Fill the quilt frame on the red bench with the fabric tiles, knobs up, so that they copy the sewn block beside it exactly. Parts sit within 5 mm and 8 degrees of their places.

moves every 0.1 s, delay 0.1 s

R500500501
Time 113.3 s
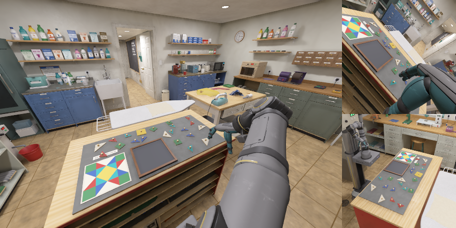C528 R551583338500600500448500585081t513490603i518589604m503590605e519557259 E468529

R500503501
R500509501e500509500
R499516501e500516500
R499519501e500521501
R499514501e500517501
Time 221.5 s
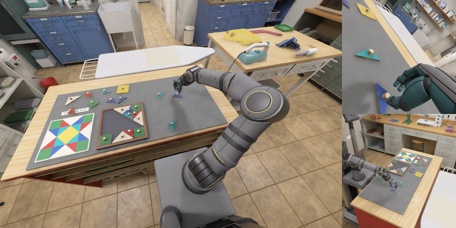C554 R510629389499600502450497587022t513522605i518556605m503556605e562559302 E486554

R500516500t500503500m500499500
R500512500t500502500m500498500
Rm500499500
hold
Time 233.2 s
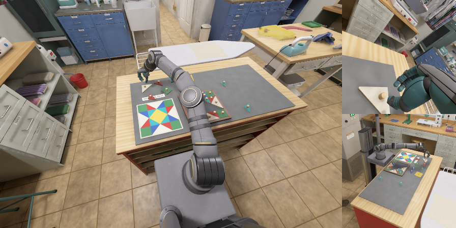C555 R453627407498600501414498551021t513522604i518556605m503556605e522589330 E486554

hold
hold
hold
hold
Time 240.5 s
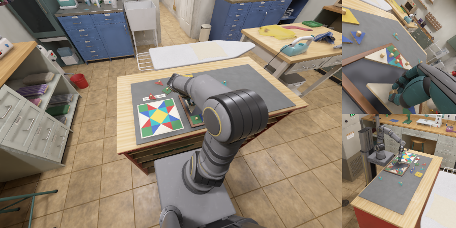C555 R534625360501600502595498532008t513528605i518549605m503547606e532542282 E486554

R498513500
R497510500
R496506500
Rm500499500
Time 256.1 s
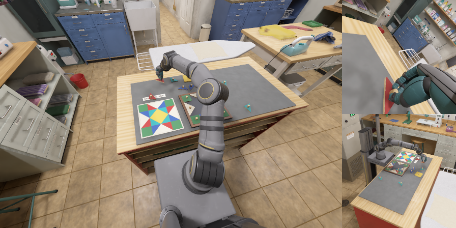C554 R485624412499600503451497587008t513529605i518550605m503548605e538570321 E486554

R531498465499526500500e498460458
R532499464499526500500e494465458
R532500464500527500500e491469458
R531500464500527500500e487474459
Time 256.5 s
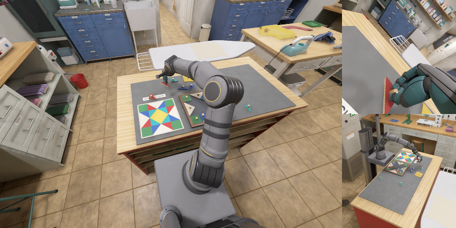C554 R494623402499600503476497597008t513529605i518550605m503548605e538556308 E486554

R531499465500527500500
R530499465500526500500
R531499465499526500500
R531500465499526500500
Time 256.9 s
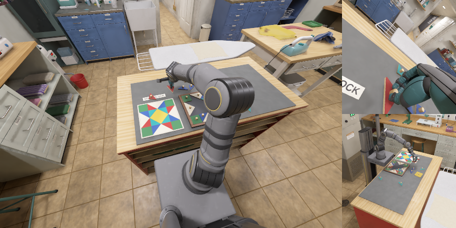C554 R504623391500600503505497600008t513529605i518550605m503548605e534549296 E486554

R531500465499527500500
R531501466500527500500
R531501466500527500500
R530501466500526500500
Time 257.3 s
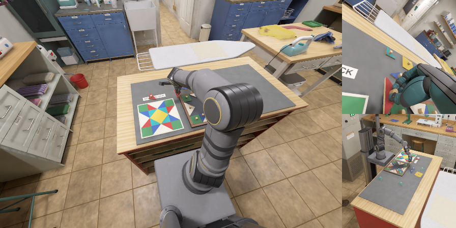C555 R515622381501600503532497595008t513529605i518550605m503548605e533543287 E486554

R531501465499526500500
R531501465499526500500
R531502465499526500500
R531502465499527499500
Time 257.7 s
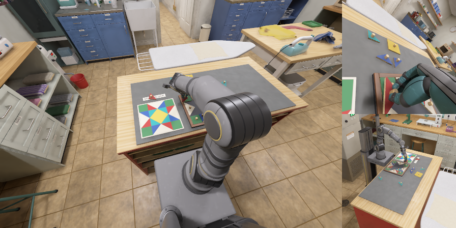C555 R524622370501600503557497582008t513529605i518550605m503548605e531542278 E486554

R531502466499526499500
R529502468500525499500
R527502471500523500500
R522502476500519500500
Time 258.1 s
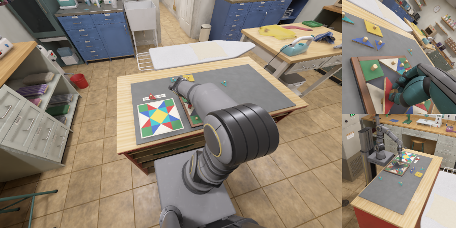C555 R534623360502600502578497563008t513529605i518550605m503548605e530542272 E486554

R517502481499515500500
R511501489
R506500494
hold
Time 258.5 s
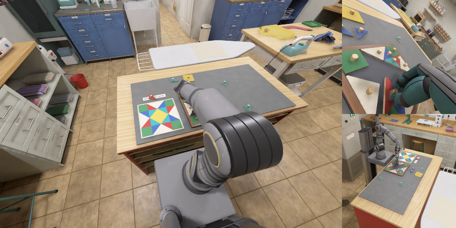C555 R540623353502600502588497548008t513529605i518550605m503548605e529542268 E486554

hold
hold
hold
R500506501500502503500
R501513501500504506500
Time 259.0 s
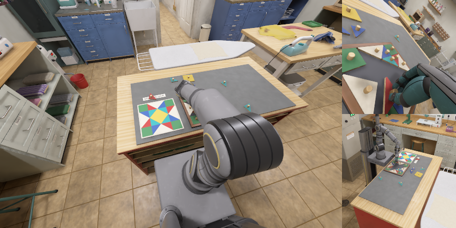C555 R540623352502600501588497547008t513529605i518550605m503548605e529542268 E486554

R501517500499504506500
R500518500
R498514498500501502500
R496510497
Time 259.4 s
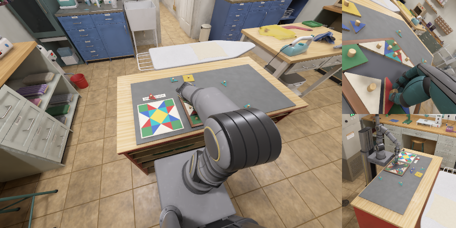C555 R540628352497600501590502543008t513529605i518550605m503548605e530542270 E486554

R496506496
R497503497t500502499
Rt500501500i500499500
Rt500499500i500501500m500501500
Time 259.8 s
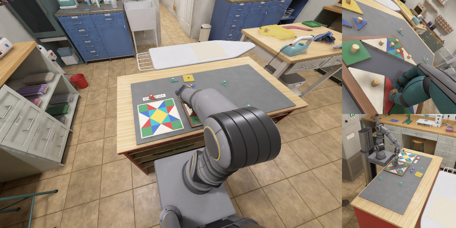C555 R539630351496600501590503543008t513529605i518550605m503548605e530542271 E486554

Rt500499500i500502500m500502500
R500500500t500498500i500502500m500503500
Rt500497500i500503500m500503500
Rt500494500i500506500m500506500
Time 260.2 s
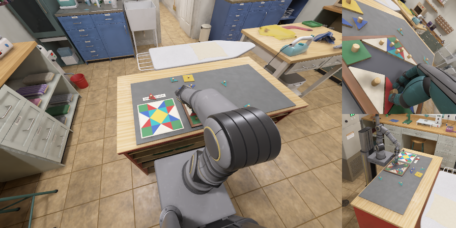C555 R539630351496600501590503543012t513527605i518552605m503551605e530542271 E486554

Ri500504500
Rt500497500
hold
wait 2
R501494501
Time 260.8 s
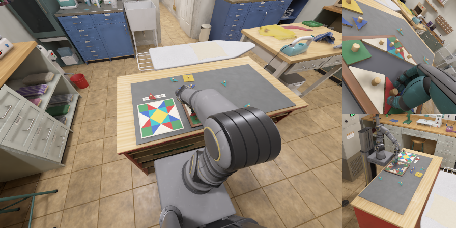C555 R539630351496600501590503543021t513522605i518556605m503556605e530542270 E486554

R501488502
R496484504
R489484507500498500500
R478487512500497499500
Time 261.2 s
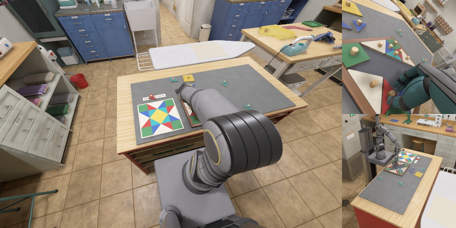C555 R538627351496600501590503543021t513522605i518556605m503556605e530542269 E486554

R467491517500495499500
R455493523500494499500
R447495527500492499500
R442496529500492499500
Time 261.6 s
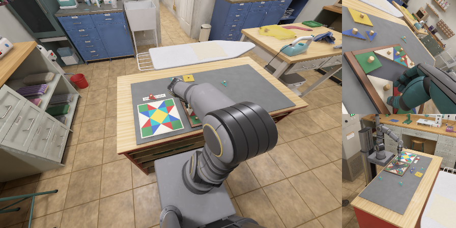C555 R528624356498600501588502548021t513522605i518556605m503556605e530542273 E486554

R440497529500491499500
R439498529501491499500
R439499529501491499500
R439501530501491499500
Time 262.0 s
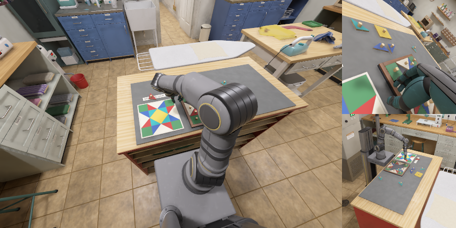C555 R510623365499600501583500556021t513522605i518556605m503556605e530544287 E486554

R439502530501491499500e487523550
R440503530501491499500
R441503529501492499500
R444504528501492499500
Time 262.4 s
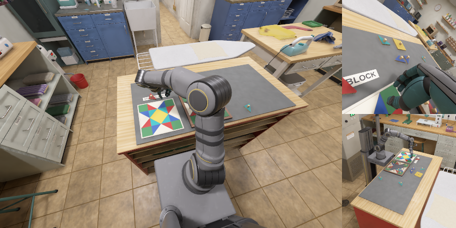C554 R489625373501600501578499563021t513522605i518556605m503556605e525552301 E486554

R449504525500493499500
R458504521500493500500
R467503516500495500500
R480502510
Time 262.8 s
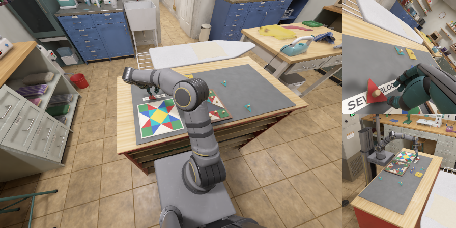C554 R473626380502600501573498569021t513522605i518556605m503556605e516561311 E486554

R490501505501498500500
hold
hold
hold
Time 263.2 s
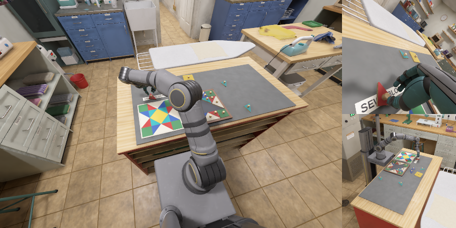C554 R469627382502600502571497570021t513522605i518556605m503556605e513565314 E486554

R500505501
R500511501
R500517501
R500519500t500503500i500499500
R501516500i500498500m500498500
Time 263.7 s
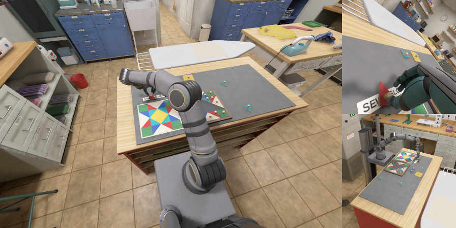C554 R469629382502600502571497571021t513522605i518556605m503556605e512565314 E486554

R501511500
hold
hold
hold
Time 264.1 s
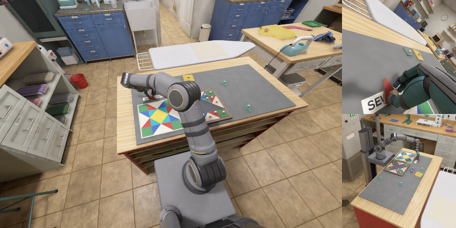C554 R469634382502600502571497571017t513525605i518554605m503554605e512566315 E486554

Rt500504500i500497500m500497500
Rt500506500i500495500m500495500
Rt500506500i500495500m500495500
Rt500506500i500494500m500495500
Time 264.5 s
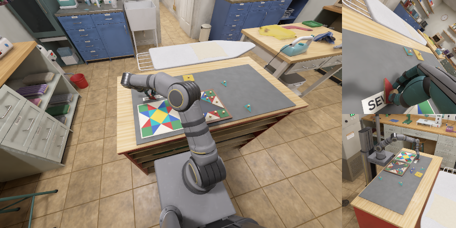C554 R469634382502600502571497571010t513529605i518551606m503551605e512566315 E486554

Rt500501500i500494500m500499500
Rt500504498i500498499m500499499
R501498500t500504498
R501491500i500500499
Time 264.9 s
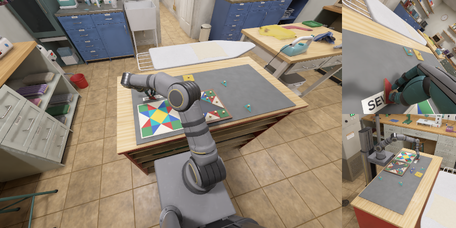C554 R469634382502600502571497571007t513529605i518548606m503550605e512566315 E486554

R502481500
R507474500
R515472499500498500500e515485492
R528478498500496500500
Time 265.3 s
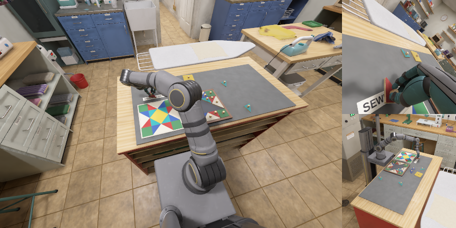C554 R470629382502600502571497571007t513530605i518549606m503550605e512565314 E486554

R541485497500494500500
R554490496500492500500
R563493494500490500500
R569495494500489500500
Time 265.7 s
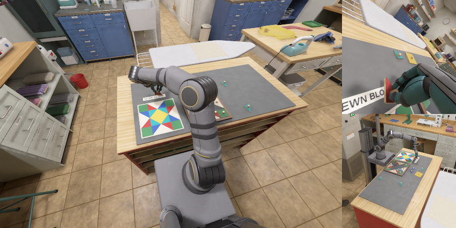C554 R482624381502600502566497575007t513530605i518549606m503550605e521558309 E486554

R572498493500489500500
R573500493499489500500
R573501493499489499500
R573501494500489499500
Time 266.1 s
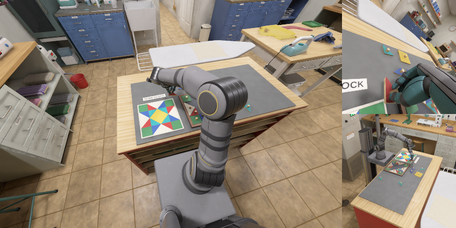C555 R506622381501600502556498583007t513530605i518549606m503550605e532547297 E486554

R572502494500489499500
R568503494500490500500
R563503495500491500500
R552503496500493500500
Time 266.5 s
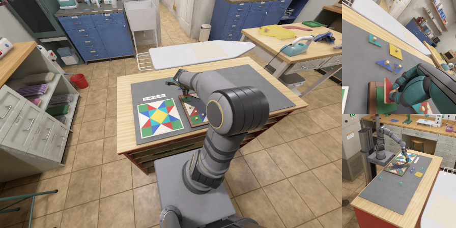C555 R528622379501600502546498589007t513530605i518549606m503550605e534543285 E486554

R540502497500494500500
R525501498
hold
hold
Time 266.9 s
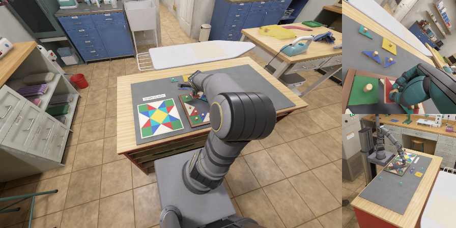C555 R540623378501600502540498592007t513530605i518549606m503550605e535542281 E486554

hold
hold
R500507501499500499500
R500514501497500499500
R499519501
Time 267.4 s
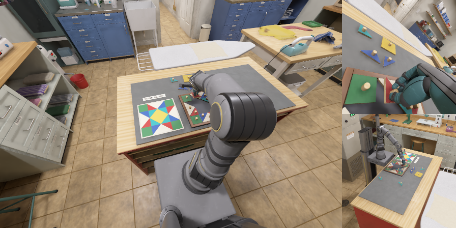C555 R541623378501600502540498592007t513530605i518549606m503550605e535542281 E486554

R499519501
R498514502
R497510504
R496506505
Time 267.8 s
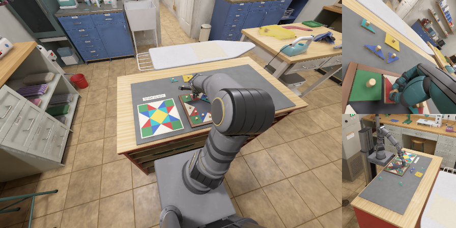C555 R540629378502600500540500592007t513530605i518549606m503550605e536543285 E486554

R496504505t500502500
Rt500501500i500499500m500499500
R499500502t500499500i500501500m500501500
Ri500502500m500502500
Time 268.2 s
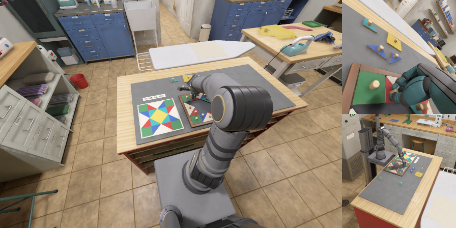C555 R539631379502600500540500592007t513530605i518549606m503550605e537544287 E486554

R500500501t500498500i500503500m500503500
Rt500497500i500503500m500503500
Rt500494500i500506500m500505500
hold
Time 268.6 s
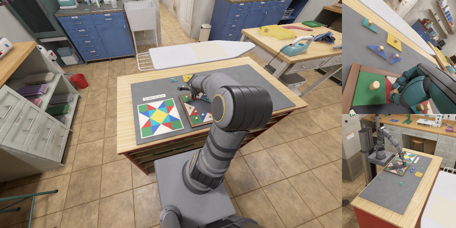C555 R539631379502600500540500592012t513528605i518552606m503553605e537544287 E486554

Ri500503500m500502500
hold
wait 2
R501493501
R501487503
